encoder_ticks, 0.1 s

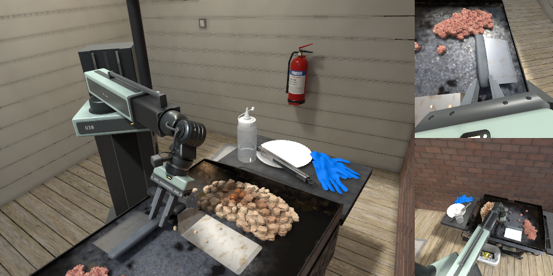R joints -33 138 -30 -91 70, 666 251 38, 25 -43 -87, -63 -75 19, 28. Torso joints 671. Camera 1277 371 598, -88 4 -47, 8 99 -6
1670,138,1708,1008,2849,28,671

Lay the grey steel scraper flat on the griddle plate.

1668,134,1700,1015,2856,17,650
